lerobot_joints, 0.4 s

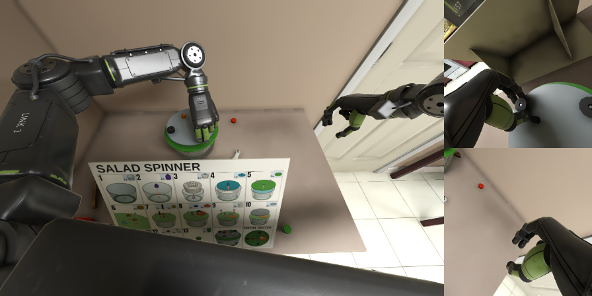R joints 98 74 -92 119 81 -59 22, 453 -268 197, -1 0 -100, 90 45 -1, 33, tips 15 23 124, 24 71 125, 7 70 125, -10 40 66, -21 39 60. L joints 90 33 -94 85 126 -94 -104, 413 125 140, 0 -1 -100, 91 41 0, 18, tips 15 -29 124, 24 -63 125, 6 -61 124, -10 -43 56, -22 -42 51. Torso joints 404. Base. Head 9 56. Camera 93 9 561, 55 8 -83, 15 -99 0
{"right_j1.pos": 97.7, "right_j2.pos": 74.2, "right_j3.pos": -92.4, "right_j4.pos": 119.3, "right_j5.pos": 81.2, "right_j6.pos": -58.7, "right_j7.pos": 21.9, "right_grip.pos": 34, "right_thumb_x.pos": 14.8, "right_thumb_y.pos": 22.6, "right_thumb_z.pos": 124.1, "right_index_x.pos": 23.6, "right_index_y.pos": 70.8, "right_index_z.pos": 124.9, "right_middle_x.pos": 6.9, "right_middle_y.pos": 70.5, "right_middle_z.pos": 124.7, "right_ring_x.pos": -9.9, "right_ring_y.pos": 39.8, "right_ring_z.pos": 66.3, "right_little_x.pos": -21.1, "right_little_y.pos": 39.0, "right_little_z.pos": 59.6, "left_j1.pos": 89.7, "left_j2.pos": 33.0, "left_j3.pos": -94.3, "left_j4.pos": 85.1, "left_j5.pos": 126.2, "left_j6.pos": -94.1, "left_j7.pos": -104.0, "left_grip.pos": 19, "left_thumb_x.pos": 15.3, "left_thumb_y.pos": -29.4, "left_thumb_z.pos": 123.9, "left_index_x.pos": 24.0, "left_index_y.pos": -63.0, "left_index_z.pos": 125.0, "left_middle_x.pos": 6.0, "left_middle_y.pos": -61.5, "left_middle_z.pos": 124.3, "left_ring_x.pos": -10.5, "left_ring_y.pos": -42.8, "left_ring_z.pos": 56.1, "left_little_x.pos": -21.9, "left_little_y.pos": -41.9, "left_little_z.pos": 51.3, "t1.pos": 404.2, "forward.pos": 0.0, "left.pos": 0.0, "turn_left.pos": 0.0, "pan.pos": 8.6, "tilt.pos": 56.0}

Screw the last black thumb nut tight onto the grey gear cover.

{"right_j1.pos": 97.6, "right_j2.pos": 74.3, "right_j3.pos": -92.5, "right_j4.pos": 119.3, "right_j5.pos": 81.2, "right_j6.pos": -58.6, "right_j7.pos": 21.9, "right_grip.pos": 35, "right_thumb_x.pos": 14.6, "right_thumb_y.pos": 22.3, "right_thumb_z.pos": 124.1, "right_index_x.pos": 23.6, "right_index_y.pos": 70.9, "right_index_z.pos": 124.9, "right_middle_x.pos": 6.8, "right_middle_y.pos": 70.6, "right_middle_z.pos": 124.7, "right_ring_x.pos": -9.9, "right_ring_y.pos": 39.9, "right_ring_z.pos": 66.1, "right_little_x.pos": -20.8, "right_little_y.pos": 38.9, "right_little_z.pos": 59.6, "left_j1.pos": 90.4, "left_j2.pos": 29.4, "left_j3.pos": -95.4, "left_j4.pos": 83.1, "left_j5.pos": 124.6, "left_j6.pos": -99.4, "left_j7.pos": -112.2, "left_grip.pos": 4, "left_thumb_x.pos": 16.3, "left_thumb_y.pos": -47.3, "left_thumb_z.pos": 118.9, "left_index_x.pos": 22.5, "left_index_y.pos": -53.6, "left_index_z.pos": 122.1, "left_middle_x.pos": 5.5, "left_middle_y.pos": -54.5, "left_middle_z.pos": 121.4, "left_ring_x.pos": -10.7, "left_ring_y.pos": -43.0, "left_ring_z.pos": 55.7, "left_little_x.pos": -21.3, "left_little_y.pos": -41.5, "left_little_z.pos": 51.5, "t1.pos": 404.4, "forward.pos": 0.0, "left.pos": 0.0, "turn_left.pos": 0.0, "pan.pos": 8.6, "tilt.pos": 56.0}
